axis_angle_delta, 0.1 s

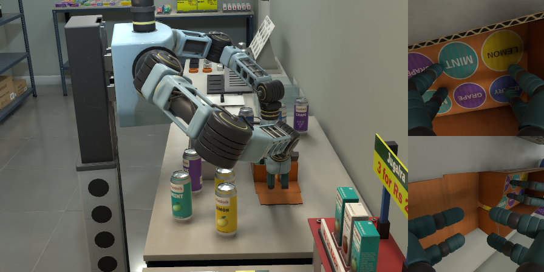R 386 -116 60, 9 65 -75, 10 75 66, 26, tips 19 -20 109, 19 22 110, -19 21 109, -19 -21 109. L 430 105 16, 0 0 -100, 37 93 0, 82, tips 18 48 131, 19 -50 131, -19 -48 131, -19 49 131. Base. Camera 24 -1410 699, 12 92 -36, 99 -14 -3

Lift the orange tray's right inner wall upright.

right position: 0.2 -5.5 -1.4; rotation: -0.99 0.17 0.00 10.6; gripper: 2.4; thumb: 0.0 0.1 0.0; index: 0.0 -0.2 -0.1; middle: 0.0 -0.2 -0.1; ring: 0.0 0.2 -0.1
left position: -0.2 0.1 -1.4; rotation: 0.64 0.74 -0.21 0.3; gripper: 8.4; thumb: 0.0 -0.1 0.1; index: 0.0 -0.3 0.1; middle: 0.0 -0.1 0.1; ring: 0.0 -0.2 0.0
base: 0.0 0.0 0.0
